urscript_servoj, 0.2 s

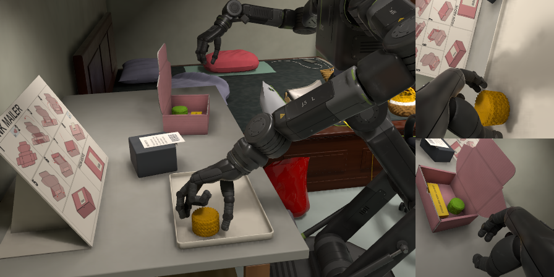R joints 1 67 6 105 93 -60 -33, 424 -384 973, 14 11 -98, 75 64 18, 29, tips 15 25 124, 24 69 125, 7 68 125, -10 40 66, -21 39 59. L joints 49 86 -86 106 20 -22 38, 403 481 835, 20 35 -91, -91 42 -4, 79, tips 15 0 124, 24 -94 125, 6 -95 125, -10 -40 66, -22 -39 60. Torso joints 340. Base. Camera 354 1215 1333, 5 -92 -40, -100 -4 -3
servoj([0.0124, 1.1671, 0.1080, 1.8306, 1.6217, -1.0506, -0.5770]) # right
rq_move(179) # right
set_thumb([0.015, 0.025, 0.124]) # right
set_index([0.024, 0.069, 0.125]) # right
set_middle([0.007, 0.068, 0.125]) # right
set_ring([-0.010, 0.040, 0.066]) # right
set_little([-0.021, 0.039, 0.059]) # right
servoj([0.8581, 1.5097, -1.5057, 1.8434, 0.3441, -0.3830, 0.6585]) # left
rq_move(44) # left
set_thumb([0.015, 0.000, 0.124]) # left
set_index([0.024, -0.094, 0.125]) # left
set_middle([0.006, -0.095, 0.125]) # left
set_ring([-0.010, -0.040, 0.066]) # left
set_little([-0.022, -0.039, 0.060]) # left
set_torso([0.340])
set_base([0.000, 0.000, 0.0000])

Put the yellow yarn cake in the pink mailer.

rq_move(180) # right
set_index([0.024, 0.069, 0.126]) # right
set_middle([0.007, 0.068, 0.126]) # right
servoj([0.8455, 1.4999, -1.5063, 1.8317, 0.3107, -0.3773, 0.6893]) # left
rq_move(43) # left
set_ring([-0.010, -0.040, 0.065]) # left
set_little([-0.021, -0.040, 0.059]) # left
set_base([0.000, 0.000, 0.0001])
